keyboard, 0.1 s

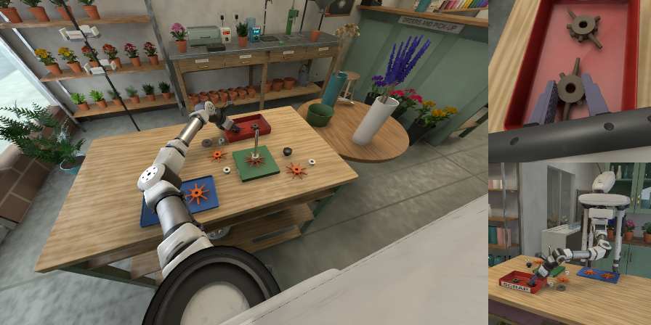R -43 524 719, 55 71 44, 63 0 -77, 34. Base. Camera 560, 0 75 66, 100 0 0

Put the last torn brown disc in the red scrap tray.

> f1 x34
